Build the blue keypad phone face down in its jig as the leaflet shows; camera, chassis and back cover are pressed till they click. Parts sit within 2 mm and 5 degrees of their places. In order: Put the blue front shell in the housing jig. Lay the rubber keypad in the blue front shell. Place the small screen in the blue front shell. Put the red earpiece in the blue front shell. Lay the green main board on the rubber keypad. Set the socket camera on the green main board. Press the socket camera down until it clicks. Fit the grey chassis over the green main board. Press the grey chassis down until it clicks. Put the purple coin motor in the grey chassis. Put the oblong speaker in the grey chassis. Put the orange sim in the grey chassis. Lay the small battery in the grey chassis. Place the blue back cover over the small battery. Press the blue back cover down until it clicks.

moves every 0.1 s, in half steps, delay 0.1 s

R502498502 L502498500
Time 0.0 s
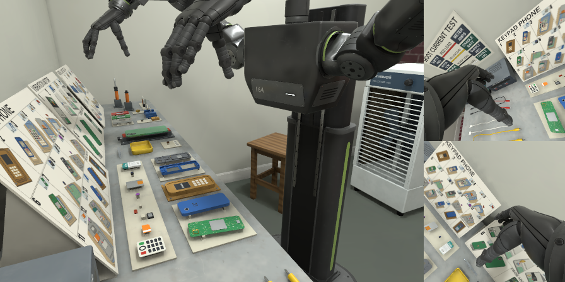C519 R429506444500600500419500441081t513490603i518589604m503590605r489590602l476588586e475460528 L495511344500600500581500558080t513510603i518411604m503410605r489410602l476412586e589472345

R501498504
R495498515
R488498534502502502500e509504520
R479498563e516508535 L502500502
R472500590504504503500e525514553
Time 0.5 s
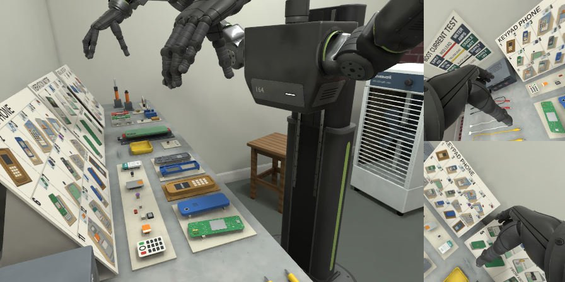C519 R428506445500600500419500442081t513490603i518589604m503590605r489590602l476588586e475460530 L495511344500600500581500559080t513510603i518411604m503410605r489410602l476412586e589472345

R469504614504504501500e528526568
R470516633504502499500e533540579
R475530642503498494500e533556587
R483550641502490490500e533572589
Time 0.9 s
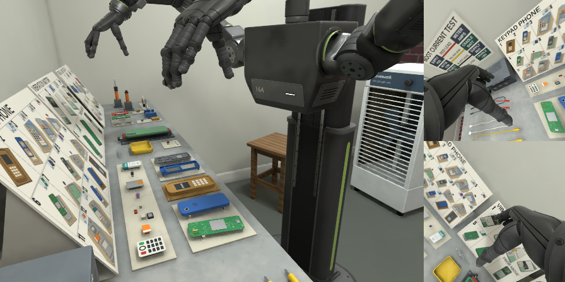C519 R423506461499600501418500443081t513490603i518589604m503590605r489590602l476588586e480464540 L495511344500600500581500558080t513510603i518411604m503410605r489410602l476412586e589472345

R495570629498482487500e527588586
R508590603497472485500e519604577
R520606569493460484500e505616562
R533616530491448484500e490622543
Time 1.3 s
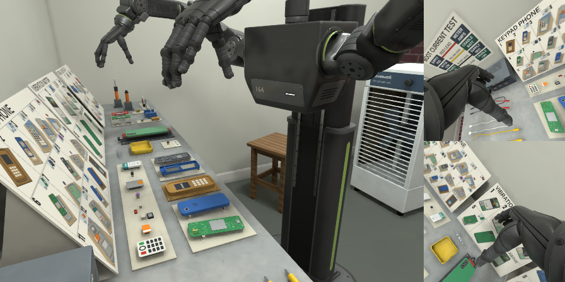C519 R421516482505600500422504437081t513490603i518589604m503590605r489590602l476588586e485477555 L495511344500600500581500558080t513510603i518411604m503410605r489410602l476412586e589472345

R545618490490436486500e475624524
R554612451490426490500e455622500
R561598419489416496500e441610479
R567582400489412502500e436594462
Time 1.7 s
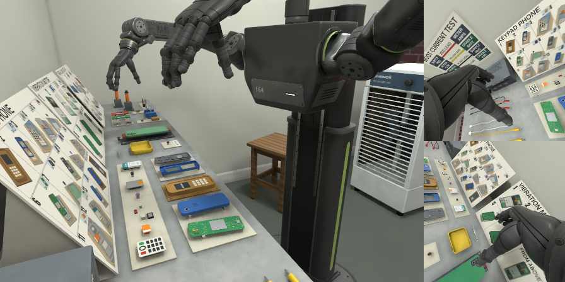C519 R427534484513599497446505416081t513490603i518589604m503590605r489590602l476588586e483496560 L495511344500600500581500559080t513510603i518411604m503410605r489410602l476412586e589472345

R570566393491410506500e432576449 Le498500502
R570550395492412511500e431558441
R569534400494416513500e436534438 L504498501e498496502
R562524414495424515500e441516441
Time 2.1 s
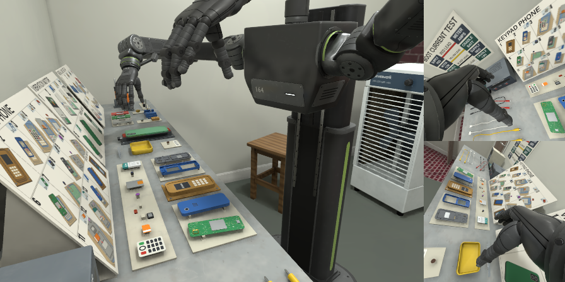C519 R437547468512599498491499400081t513490603i518589604m503590605r489590602l476588586e472510554 L495511344500600500581500559080t513510603i518411604m503410605r489410602l476412586e589472345

R555518429497434516500e449502444
R546512445500444514500e458494452
R536508460500456512500e468490462
R525504474501468508500e477490471
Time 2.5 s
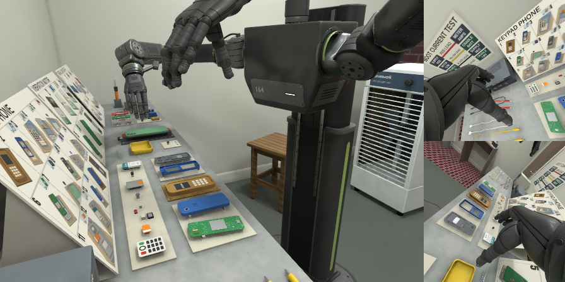C519 R446550456504600500530498405081t513490603i518589604m503590605r489590602l476588586e464512545 L495511344500600500581500559080t513510603i518411604m503410605r489410602l476412586e589472345

R517502487
R509500494499490504500
hold
hold
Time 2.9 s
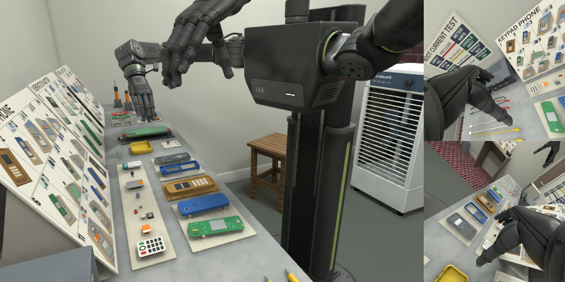C519 R449551452500600500544500410081t513490603i518589604m503590605r489590602l476588586e461510541 L495511344500600500581500559080t513510603i518411604m503410605r489410602l476412586e589472345

R502500500500500500500
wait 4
R504496503
hold
hold
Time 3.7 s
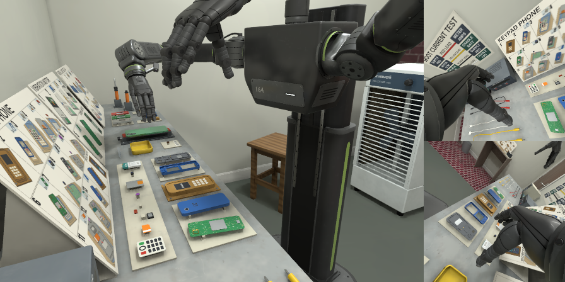C519 R449551452500600500544500410081t513490603i518589604m503590605r489590602l476588586e461510541 L495511344500600500581500559080t513510603i518411604m503410605r489410602l476412586e589472345

hold
hold
R502500500 B500503499
B500513496
B500527492
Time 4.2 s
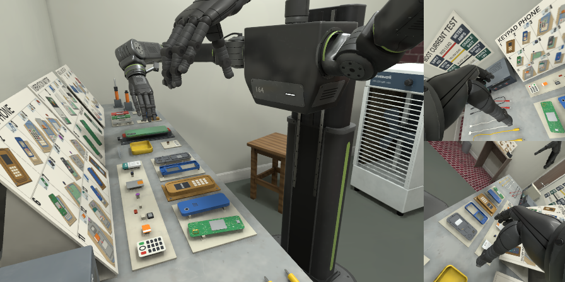C519 R449551452500600500544500410081t513490603i518589604m503590605r489590602l476588586e462510541 L495511344500600500581500558080t513510603i518411604m503410605r489410602l476412586e589472345

B500542488
B500553485
B500560483
B499561482
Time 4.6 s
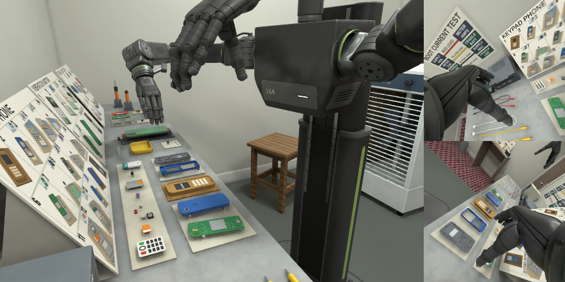C519 R458551444500600500541500409081t513490603i518589604m503590605r489590602l476588586e473510532 L500511334500600500583500556080t513510603i518411604m503410605r489410602l476412586e595472332

B499557483
B500549486
B500538489
B500523493
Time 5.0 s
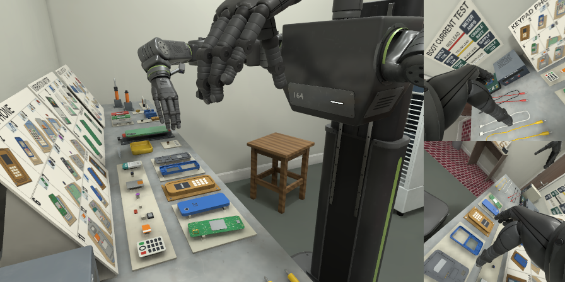C519 R471551429500600500537500407081t513490603i518589604m503590605r489590602l476588586e490510517 L508511318500600500585500552080t513510603i518411604m503410605r489410602l476412586e602472312

hold
hold
hold
hold
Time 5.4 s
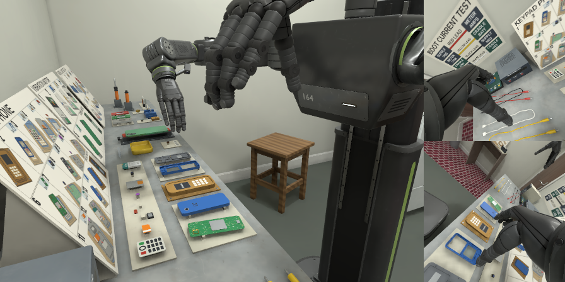C519 R474551426500600500536500407081t513490603i518589604m503590605r489590602l476588586e494510514 L509511314500600500586500551080t513510603i518411604m503410605r489410602l476412586e603471307

hold
hold
hold
hold
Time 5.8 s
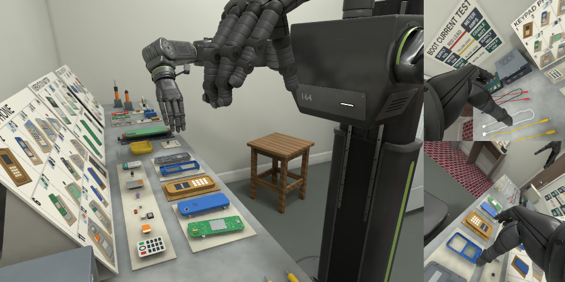C519 R474551426500600500536500407081t513490603i518589604m503590605r489590602l476588586e494510514 L509511314500600500586500551080t513510603i518411604m503410605r489410602l476412586e603472307

hold
hold
Ri501500500r500487501l500496502
Ri502500500m501500500r500463494l502476506
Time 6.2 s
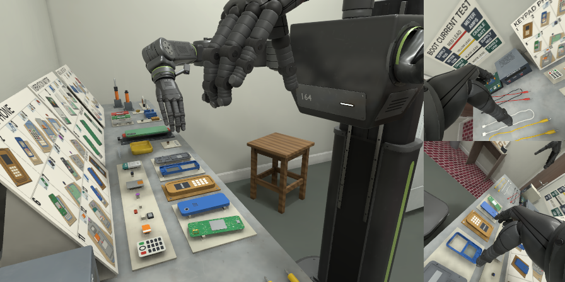C519 R474551426500600500536500407081t513490603i518589604m503590605r489590602l476588586e494510514 L509511314500600500586500551080t513510603i518411604m503410605r489410602l476412586e603472307

Rm502500500r502447471l505451493
Rr502459456l506450469
Rr502483463l504471462
Rr501497483l501493471
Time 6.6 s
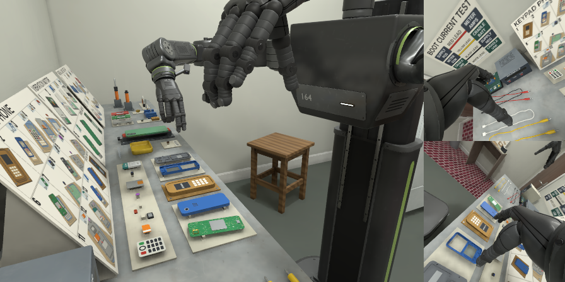C519 R474551426500600500536500407081t513490603i520589604m505590605r491536576l481539580e494510514 L509511314500600500586500551080t513510603i518411604m503410605r489410602l476412586e603472307

Rl500500490
R502500500t500501500i500496501m500498500r500499496l500501495
R502514502t500507501i500490501m500493500 L509508506502504502500
R502532502t500511501i500486501m500488500 L516520511505510505500
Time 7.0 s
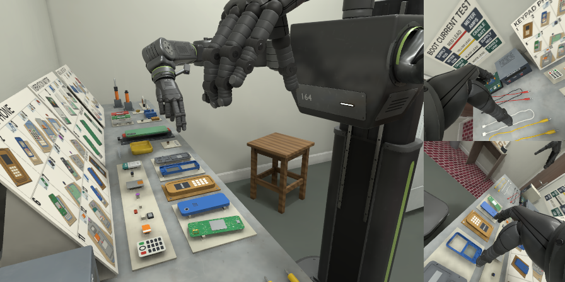C519 R474551426500600500536500407081t513490603i520588605m505589605r492533559l482532552e494510514 L509511314500600500586500551080t513510603i518411604m503410605r489410602l476412586e603472307

R501560504498500500500t500510501m500488500 L527538517509518508500
R501582506i500496500m500495500 L536552525512526510500
R503596507t500505500i500499500m500496500 L545566530516532513500
R501598508498500500500t500508500i500497500m500497500 L553576536518536513500
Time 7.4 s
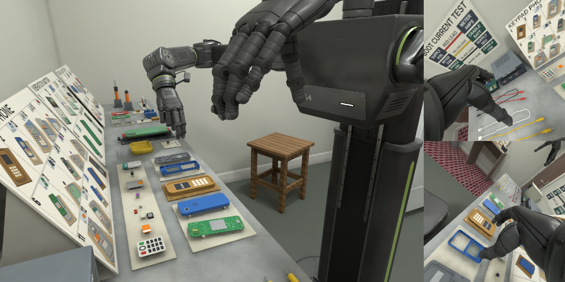C519 R473559427500600499536499407062t513501605i520575606m505577605r492533556l482533550e495512514 L512516317497600504590501544080t513510603i518411604m503410605r489410602l476412586e608476304

R501586506t500501500i501500500m500499500 L555580536520538516500
R501570506498502500500t500507500i500497500m500496500 L556582538520540516500
R501550504t500499500i500501500m500499500 L556582538520540516500
R501534504 L556582540520540516500
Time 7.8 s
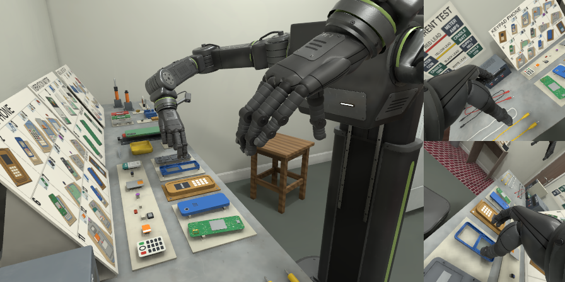C519 R473573428501600499536498407056t513506605i520573606m505575605r492533555l482533550e495516514 L520528322491599514597505525080t513510603i518411604m503410605r489410602l476412586e619490300

R502518502m500501500 L556582538520538514500
Rt500498500 L554582538520538516500
R502502500 L551578535520536514500
L545570532518534513500
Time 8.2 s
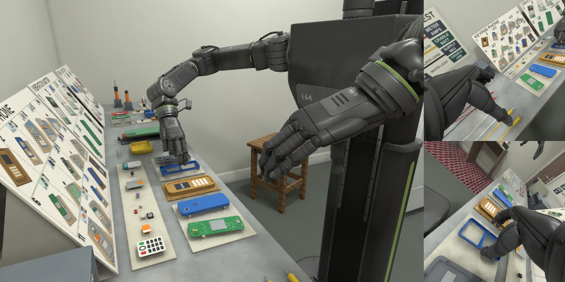C519 R473578428501600498535498406056t513505605i520574606m505574605r492533555l482533550e495517514 L528541329487595527599512505080t513510603i518411604m503410605r489410602l476412586e630502301

L538558527514528511500
L531546522511522508500
L522532516507516505500
L516520511505510505500
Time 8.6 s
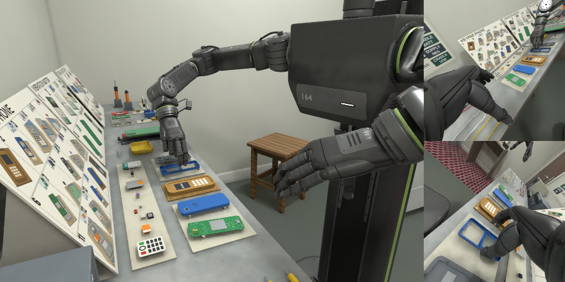C519 R473578428501600498535498406057t513505605i520574606m505574605r492533555l482533550e495517514 L535552334486592537598519489080t513510603i518411604m503410605r489410602l476412586e636509302

L509510506504506503500
hold
hold
hold
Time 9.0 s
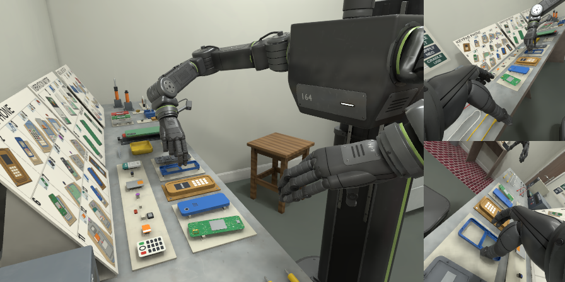C519 R473578428501600498535498406057t513505605i520574606m505574605r492533555l482533550e495517514 L536554335486591540597521485080t513510603i518411604m503410605r489410602l476412586e637510303

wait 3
L504500503
hold
hold
L502498500
L502498500
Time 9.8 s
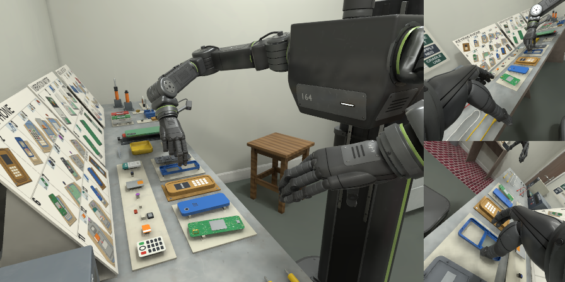C519 R473578428501600498535498406057t513505605i520574606m505574605r492533555l482533550e495517514 L537554335487591540597521485080t513510603i518411604m503410605r489410602l476412586e638510303

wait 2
R500508502
R499518504500498502500
R499526504
R500528502
R502524502500500500500
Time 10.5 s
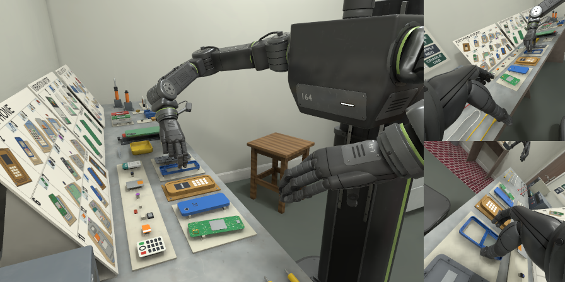C519 R473580428500600498536498407057t513505605i520574606m505574605r492533555l482533550e494518513 L537554335487591540597521485080t513510603i518411604m503410605r489410602l476412586e638510303

R502516500
R502510502
R502506500
R502504502
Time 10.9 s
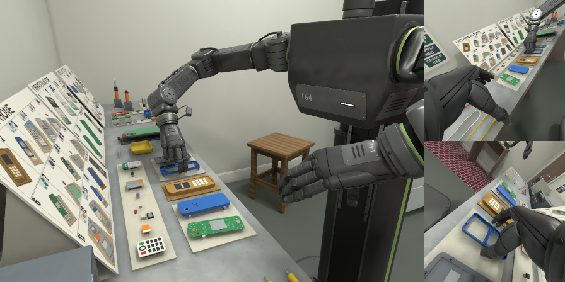C519 R473583428501600498536498407057t513505605i520574606m505574605r492533555l482533550e494519513 L537554335487591540597521485080t513510603i518411604m503410605r489410602l476412586e638510303

hold
hold
R502500500
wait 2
Rt500504500i500496500m500495500
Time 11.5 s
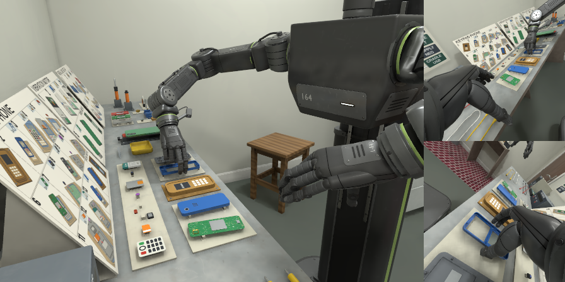C519 R473584428501600498536498407057t513505605i520574606m505574605r492533555l482533550e494519513 L537554335487591540597521485080t513510603i518411604m503410605r489410602l476412586e638510303

hold
Rt500504500i500496500m500495500
Rt500504500i500496500m500495500
Rt500504500i500496500m500495500
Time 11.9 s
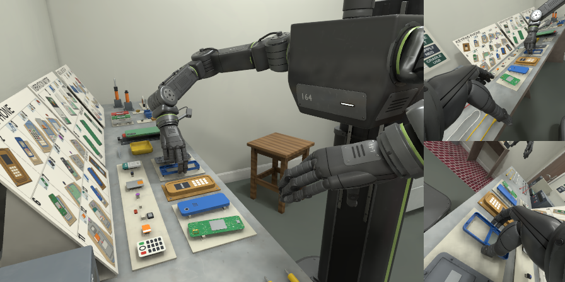C519 R473584428501600498536498407048t513508605i520570606m505569605r492533555l482533550e494519513 L537554335487591540597521485080t513510603i518411604m503410605r489410602l476412586e638510303

Rt500504500i500496500m500495500
Rt500499500i500495500m500501500
Rt500502500i500499500m500499500
Rt500507499i500498499m500497499r500501498l501500499
Rt500510499m500495499r500500497l501500498
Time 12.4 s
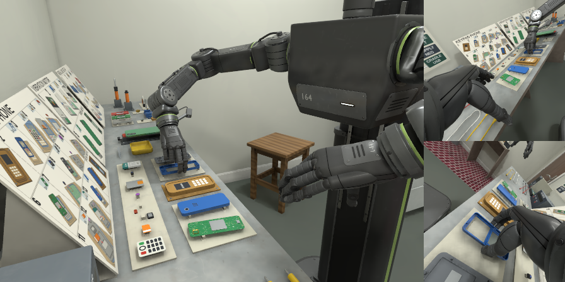C519 R473584428501600498536498407046t513508605i520566606m505567606r492533555l482533550e494519513 L537554335487591540597521485080t513510603i518411604m503410605r489410602l476412586e638510303

R500496502i500497499
R502492502i500496500m500495499r500500498l500500498
R502484500r500500498l500500498
R502474500r500500498
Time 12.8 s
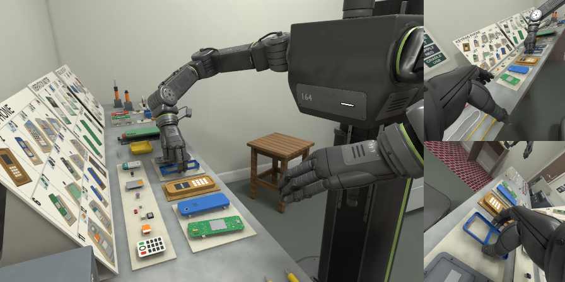C519 R473584428501600498536498407044t513510604i520567605m505566605r492534553l482533548e494519513 L537554335487591540597521485080t513510603i518411604m503410605r489410602l476412586e638510303

R503464492
R510456475t501508500r500500498l500501498e491486492
R521458453e480490476
R531468428e469496460
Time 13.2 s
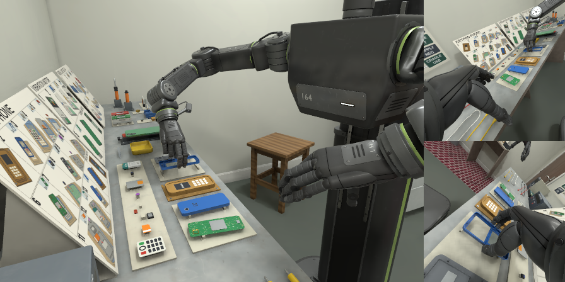C519 R473579427500600498536498407044t513510604i520567605m505566605r492533551l482533546e494518513 L537554335487591540597521485080t513510603i518411604m503410605r489410602l476412586e638510303

R535488415e461506444
R537508409i499496500r500501499e459512436
R533522417
R531528430
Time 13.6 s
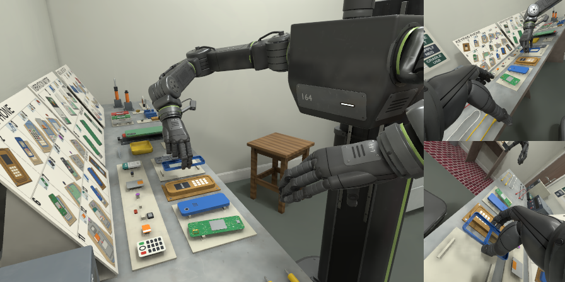C519 R478576415500600499536499407044t513509605i520566605m505566605r492534549l482534545e489518506 L537554335487591540597521485080t513510603i518411604m503410605r489410602l476412586e638510303

R524524447
R517518464
R510510479
hold
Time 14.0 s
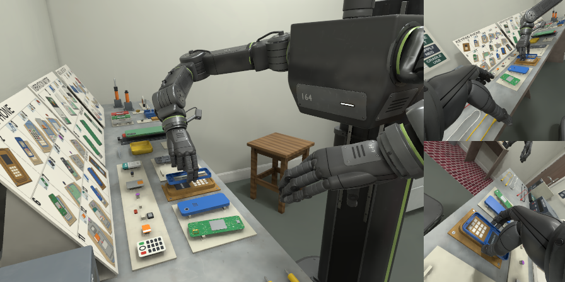C519 R482580405501600499536499407044t513509605i520566606m505566605r492534549l482534544e485520498 L537554335487591540597521485080t513510603i518411604m503410605r489410602l476412586e638510303

hold
hold
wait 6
R502502500500498500500
R502504500
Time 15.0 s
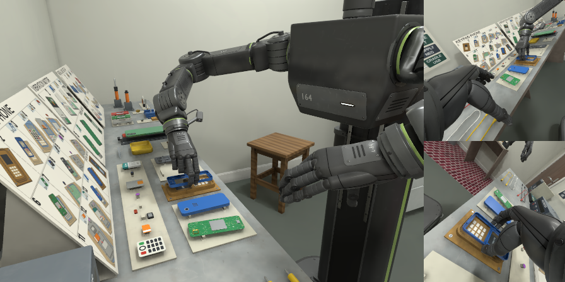C519 R482581404501600498536498407044t513509605i520566606m505566605r492534549l482534544e484521496 L537554335487591540597521485080t513510603i518411604m503410605r489410602l476412586e638510303

R502506500
R502508500500498500500t500507499i500495499m500495499r500501499l500500499
R502508502t499506499i500495499m500495500
hold
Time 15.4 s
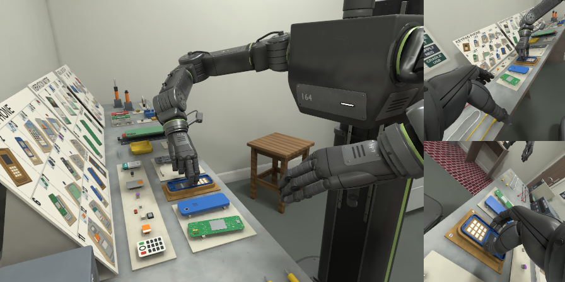C519 R482581404501600498536498407033t514516604i519562605m505561604r492535549l482534544e484521496 L537554335487591540597521485080t513510603i518411604m503410605r489410602l476412586e638510303

Rt500505499i500498500m500498500
hold
R500500500500500500500
hold
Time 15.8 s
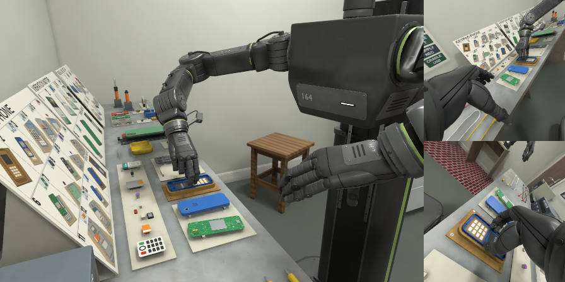C519 R482582404500600499537499407028t513517604i519558605m505557604r492535548l482534544e484521496 L537554335487591540597521485080t513510603i518411604m503410605r489410602l476412586e637510303

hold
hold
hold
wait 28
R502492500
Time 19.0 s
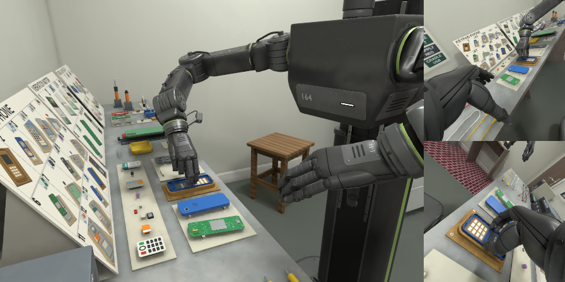C519 R482582404500600499537499407028t514517604i519558605m505557604r492535548l482534544e484521496 L537554335487591540597521485080t513510603i518411604m503410605r489410602l476412586e638510303

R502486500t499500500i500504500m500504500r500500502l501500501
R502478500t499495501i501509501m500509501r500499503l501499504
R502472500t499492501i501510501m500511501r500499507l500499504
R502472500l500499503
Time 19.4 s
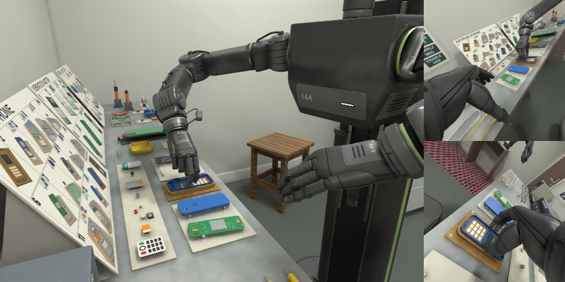C519 R482580404500600499537499407036t513515604i520564605m505563605r492535550l482534546e484521496 L537554335487591540597521485080t513510603i518411604m503410605r489410602l476412586e638510303

R502476502i500504500
Rm500502500l500500501
Rl500500501
Rl500500501
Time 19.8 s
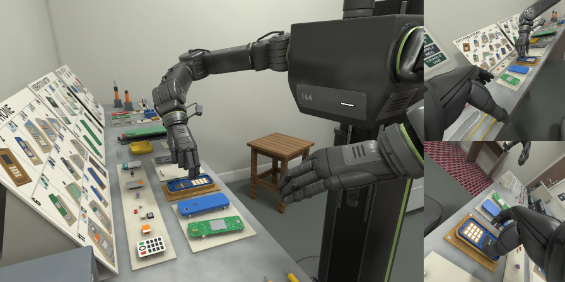C519 R482576404500600499537499407047t512510605i520570606m505569605r492534555l482533548e484519497 L537554335487591540597521485080t513510603i518411604m503410605r489410602l476412586e638510303

Rl500500501
Rl500500501
hold
Rt500499500m500499500
Rt500495500i498506500m499491498
Rt500488500i496513500m499475484
Rt500483499i494517499m500470468
Rt500485498i494513498m501478465
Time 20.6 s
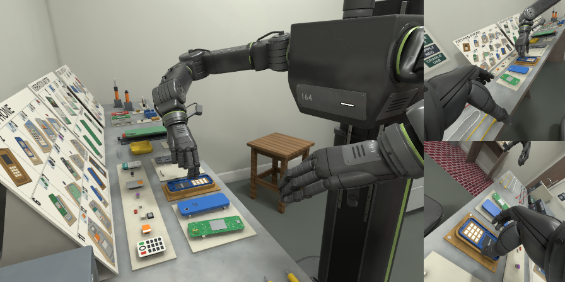C519 R482576404500600499537499407050t512504605i518576606m504558601r492534555l482533549e484519497 L537554335487591540597521485080t513510603i518411604m503410605r489410602l476412586e638510303

Rm501491474
Rm500499489
Rm500499495
Rm500500498
